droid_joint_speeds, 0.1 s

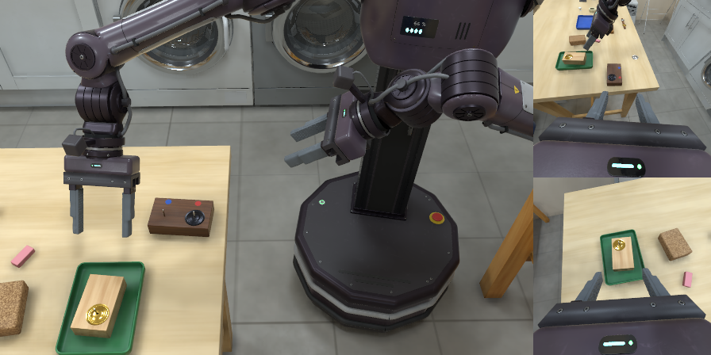R joints 114 8 118 85 67 -13 -8, 579 -519 116, 64 6 -77, 9 -100 -1, 72. L joints 67 6 -55 94 -70 -10 -109, 429 -220 210, -1 -79 -61, -100 1 1, 50. Torso joints 648. Camera 1031 -148 812, -65 -13 -75, -19 98 -1

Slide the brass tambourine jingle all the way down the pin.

done
